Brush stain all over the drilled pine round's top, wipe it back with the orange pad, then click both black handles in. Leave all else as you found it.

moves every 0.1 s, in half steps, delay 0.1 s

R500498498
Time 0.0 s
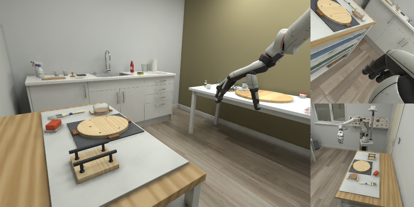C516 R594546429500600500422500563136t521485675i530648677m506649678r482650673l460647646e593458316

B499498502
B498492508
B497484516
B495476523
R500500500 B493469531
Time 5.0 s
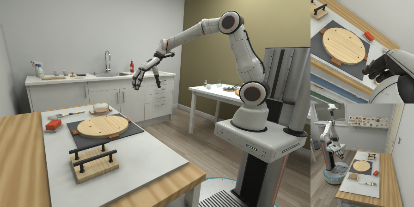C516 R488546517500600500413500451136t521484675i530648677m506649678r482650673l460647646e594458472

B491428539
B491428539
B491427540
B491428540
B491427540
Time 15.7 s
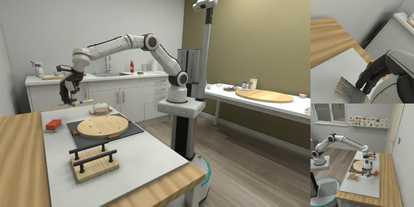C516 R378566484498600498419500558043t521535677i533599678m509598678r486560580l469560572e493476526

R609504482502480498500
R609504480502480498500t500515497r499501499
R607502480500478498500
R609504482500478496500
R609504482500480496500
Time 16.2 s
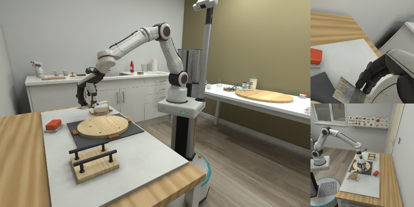C516 R407567478498600498409499541043t521535677i533599677m509598678r485561579l469560572e512461533

R607504482500480498500
R603508482502478498500
R583522486502482496500
R561540490500488496500
R530552495
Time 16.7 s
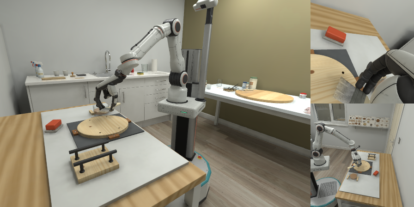C516 R436571472499600498402499521043t521535677i533599677m509598678r485561579l469560572e528454540

R508552499
R500540502
R500524502t501515497i499494499m500493497
R500510502
hold
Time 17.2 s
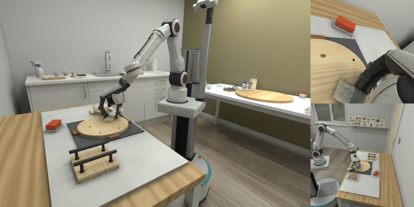C516 R439581471500600497402500520043t520535677i533599678m509598677r485561579l469560572e525455536

Rt502516496i500493499
hold
Rt501512497i500495499m500495498
Rt500503500i500499500m500499500
R500506502t500499500i500501500m500501500
Rt500499500i500502500m500501500
R500504502t500498500i500503500m500502500
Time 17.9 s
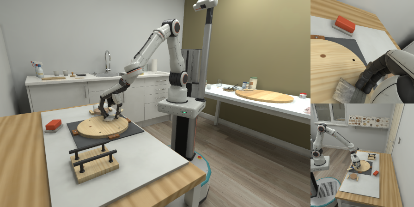C516 R439581471500600497402500520045t520533676i533599677m509599677r485561579l469560572e525456536

Rt500498500i500504500m500503500
R500502504t500497500i500505500m500504500
Rt500497500
R503500508i499504501m500503501
R507498529498500500500t500498501
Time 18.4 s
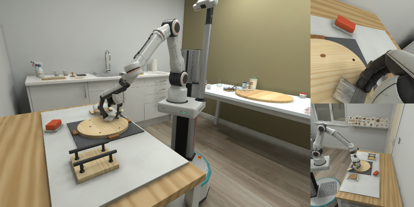C516 R439581472500600497402500520052t520530676i533604677m509603677r485561579l469560572e525455537

R511496553496500500500r501500500l499500500
R514494567494500501500t500501500
R514492567494500503500i500497500
R512492559494500503500t501500500i501497500m500499500r500497504l501498505
R510494545496502500500i501498500r499497509l501499505
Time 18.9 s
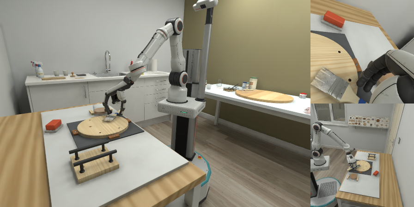C516 R442580486498600493402500519053t520530677i532604678m509604678r486560579l467560572e531452546

R506498524i501500500r499498506l501498505
Rr500499504l502496505
Rm500501500r500500503l502497505
Rl501499505
R500500500t500505500i500497500m500497500r500500506l500501504
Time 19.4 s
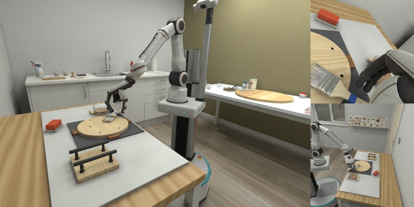C516 R443579490498600492402500520053t521529677i534603678m509604678r486557589l470555581e535451550

R502506500t500506500i500495500m500496500
R502512500t500506500i500495500m500496500
R502512502t500505500i500495500m500496500l501500500
R502510502t500505500i500495500m500496500
Rt500505500i500495500m500496500
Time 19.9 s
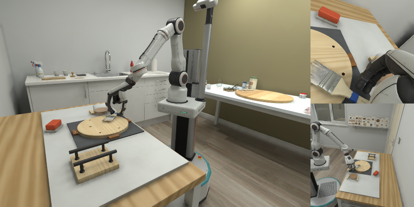C516 R443582490498600492402500520038t521537677i534596678m509597678r486557594l470556585e533451549

Rt500505500i500495500m500496501
Rt500505500i500495500m500496501
Rt500505500i500495500m500495500
Rt500505500i500495500m500494500
Rt500505500i500495500m500494500
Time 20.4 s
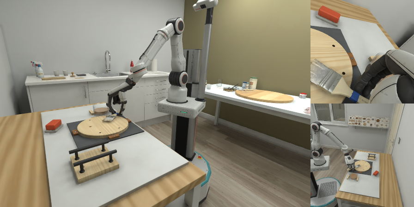C516 R443582490498600492402500520023t522545677i534588678m509590678r486557594l470556585e533451549

Rt500505500i500495500m500494500
Rt500505500i500495500m500494500
Rt500501500i500499500m500498500
Rt501511496i499495498m499495497r500500498l500500498
Rt502521492i498491496m499491495r500500496l500500496
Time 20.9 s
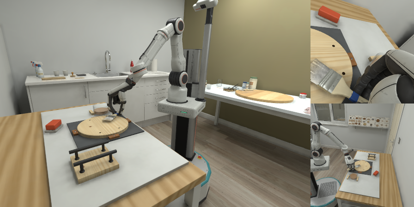C516 R443582490498600492402500520016t522547678i534584679m509585679r486557594l470556585e533451549

Rt502528490i498487495m499488494r500500496l501500496
Rt502526491r500500496l501501496
Rr500500496l501501496
Rr500501496
Rr500501496l500501497
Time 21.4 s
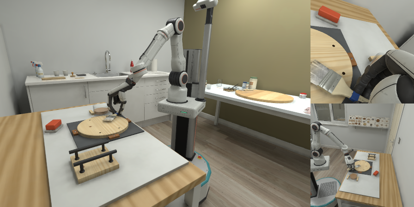C516 R443582490498600492402500520013t522550676i534583678m509585678r486557587l470557578e533451549

R500496500r500501496l500501497
R500482502500498500500
R496462504502498502500r499501497l500501497
R487440513508494503500
R478430522515488505500r499502498l500501498
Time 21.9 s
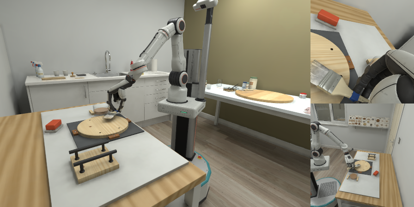C516 R442575492497600495402498518013t521550676i534583678m509585678r486558581l469559573e537450553

R469442531521484506500
R463460534525482508500
R461466534527480509500r500502498
R465468531527480509500
R465468529527480509500
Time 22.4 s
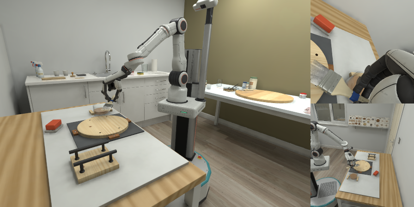C516 R432562502489598517401489499013t521550676i534583678m509585678r486561579l469559572e539450555

R464470528527480509500
R466470525527480509500
R468470523527480511500
R470470521527480511500
R472472519527480509500
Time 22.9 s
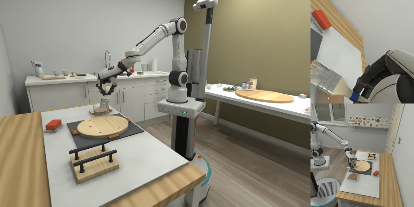C516 R421553509475589538404484476013t521550676i534583678m509585678r486561579l469559572e538450555

R472474519527480509500
R473476517527480509500
R475476514527480509500
R477478514527480509500
R476482520525480510500
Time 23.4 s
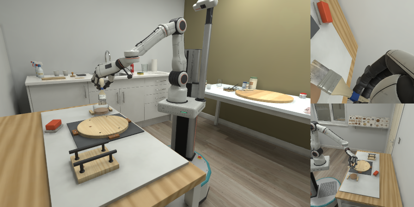C516 R413546515460574554412485454013t521550676i534583678m509585678r486561579l469559572e538450555

R473486529525480510500
R473492535521482508500
R479496532515488507500
R490498521508494503500
hold
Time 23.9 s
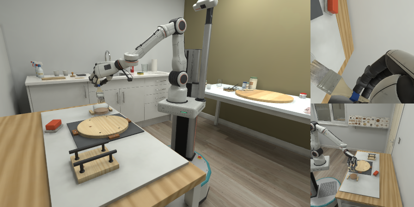C516 R406543522448561560420490441013t521550676i534583678m509585678r486561579l469559572e538450556

R500498500
hold
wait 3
R502496502
hold
hold
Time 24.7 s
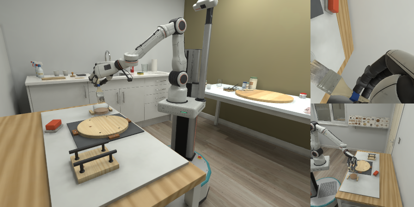C516 R406543522448561560420489441013t521550676i534583678m509585678r486561579l469559572e538450556

hold
R502520502498502502500
R502540502
R502550502
R502550502
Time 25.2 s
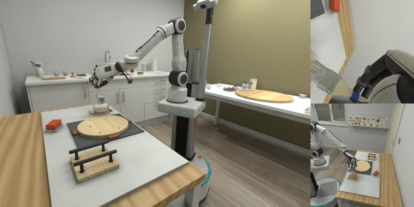C516 R406547523448561559420488442013t521550676i534583678m509585678r486561579l469559572e536450555

R502544502500500502500
R502538502
R500520500
R500498500
R502466500
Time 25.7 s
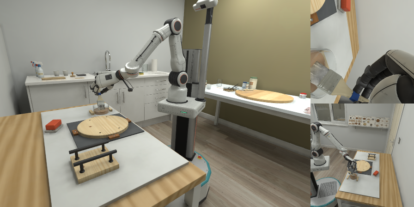C516 R406558522447561560420488442013t521550676i534583678m509585678r486561579l469559572e530451551

R500438498
R495430488498500496500
R489442473495500494500
R477468444493500491500
R466496419491500485500
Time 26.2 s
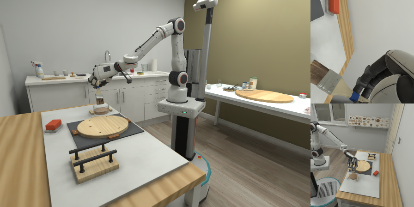C516 R405544518449563558419489442013t521550676i534583678m509585678r486561579l469559572e534450553

R463518407488498481500
R465526409486498481500
R468528413484498481500
R468530413482498482500
R470532416484498481500
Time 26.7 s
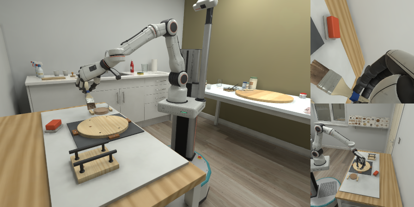C516 R395551493463578550418498442013t521550676i534583678m509585678r486561579l469559572e517457540

R472536420484496483500
R481540444489498489500
R491544471
R499542492496498500500
R502536500
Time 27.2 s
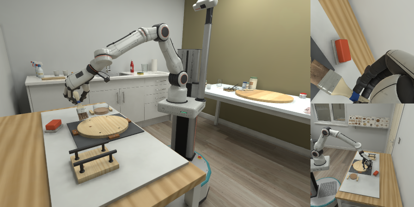C516 R391563476472586543419503442013t521550676i534583678m509585678r486561579l469559572e507464531

R502518504
hold
hold
hold
hold
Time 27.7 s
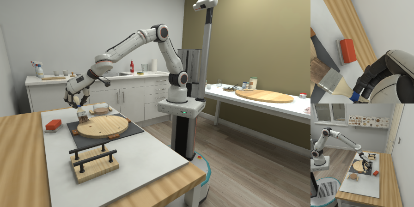C516 R391567476471586542419502441013t521550676i534583678m509585678r486561579l469559572e507464531

hold
R502500502
hold
hold
R502498502
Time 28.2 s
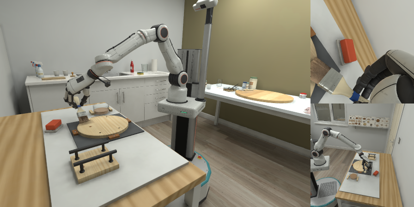C516 R391567477471586542419501441013t521550676i534583678m509585678r486561579l469559572e507464531

hold
R514498483
R535498448
R553498421502500502500
R560498414
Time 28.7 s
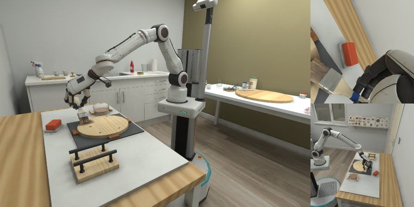C516 R395567469471586542419501441013t521550676i534583677m509585678r486561579l469559572e509465528

R561498420
R558498434
R561498448502500500500
R569500465
R570500479
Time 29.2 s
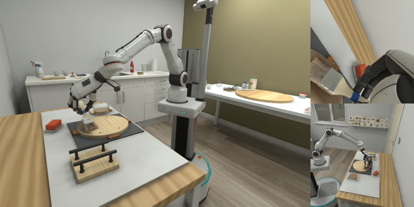C516 R410566451470585543419501441013t521550676i534583677m509585678r486561579l469559572e513466521

R563498490
R539498504
R502500520502500500500
R468500541
R448500569
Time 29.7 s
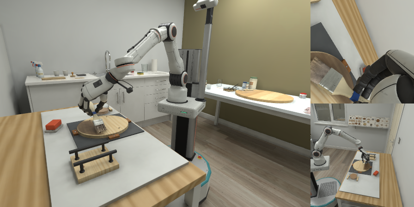C516 R422566450470585543419501441013t521550676i534583677m509585678r486561579l469559572e518463522

R440498586
R438498590t504525491i497488496
R438498590
R440498588
R440498586
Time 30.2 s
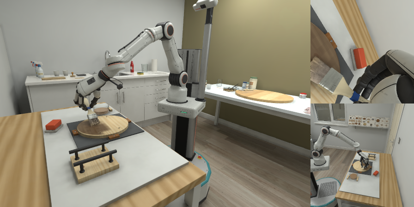C516 R404567474471585543419502441013t521550676i533583677m509585678r486561579l469559572e514460533

R440500588502500502500
R472498583
R525496576
R562496538
R566498474502500504500
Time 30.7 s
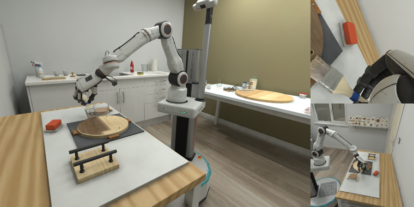C516 R399567496470585543419502441013t522550676i533583678m509584678r486561579l469559572e518456542

R562500430
R560500416
R560500418
R559500420
R559500420502500500500
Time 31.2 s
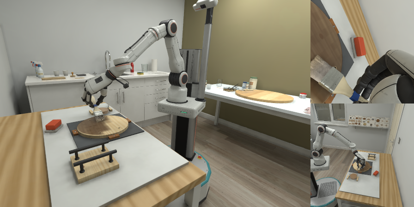C516 R416567477469584544419500441013t522550676i533583678m509584678r486561579l469559572e522457536

R559500420
R559498420
R559498422502500498500
R545488443502500500500
R518466482502500502500
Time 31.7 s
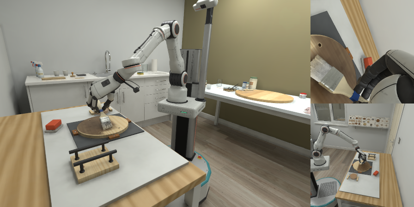C516 R432566455469584545419501441012t522550676i533583678m509584678r486561579l469559572e524460526

R493450527502500504500
R476446563505500508500t502525491
R470458583507500509500
R466466590509500511500
R466474590509502511500
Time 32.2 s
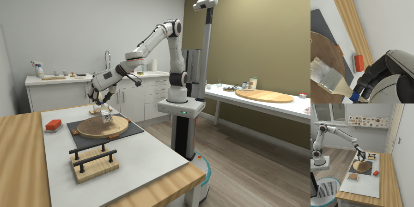C516 R428555467463579549419498441012t522550676i533583678m509584677r486561579l469559572e528455537

R466478590509502511500
R467480592509502513500
R468480589509502513500
R468480587509500513500
R468480587509500513500
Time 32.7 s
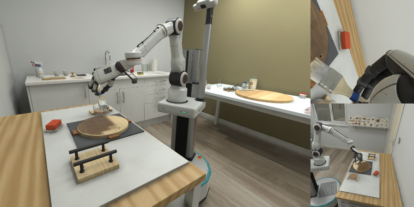C516 R418548492455570555419494442012t522550676i533583678m509584677r486561579l469559572e533451548

R470482587509502513500
R470486587511502513500
R472492587511502513500
R474498581509502513500
R480518564507502511500
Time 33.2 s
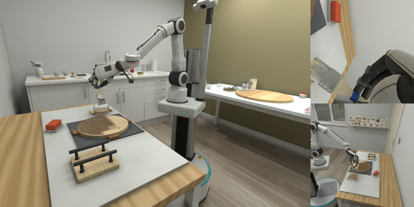C516 R409544516448560561419489442012t522550676i533583678m509584677r486561579l469559572e536450554

R491544531505500506500t501525491
R499562508
R502562500502500502500
R502544500
R502518500
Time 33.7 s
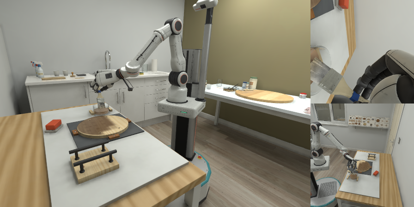C516 R406557523446556563420488442012t521550676i533583678m509584677r486561579l469559572e528452549

R502502500
hold
hold
R500470500
R500442500
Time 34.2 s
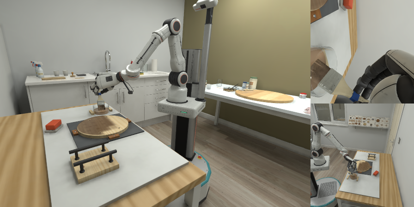C516 R406558523446555563420488442012t521550676i533583678m509584677r486561579l469559572e529452550

R502428498
R505434489498500496500
R513462463495500492500
R520492434491500489500
R525510421491500485500
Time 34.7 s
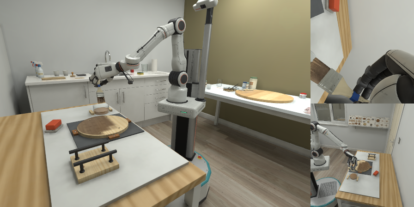C516 R409544517448559561419489442012t521550676i533583678m509584677r486561579l469559572e536450553

R525514423491500485500
R523518425489498485500
R523518425489498485500
R523518427489500485500
R525520425489498485500
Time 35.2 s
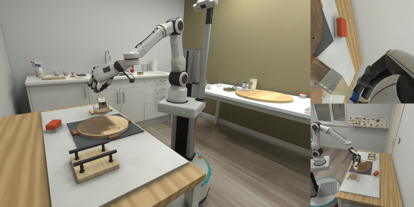C516 R416549495457571555419495442012t521550676i533583678m509584677r486561579l469559572e531452546

R525522427489498487500
R523522429489500487500
R523524429491498487500
R522528438491498489500
R516534458493500493500
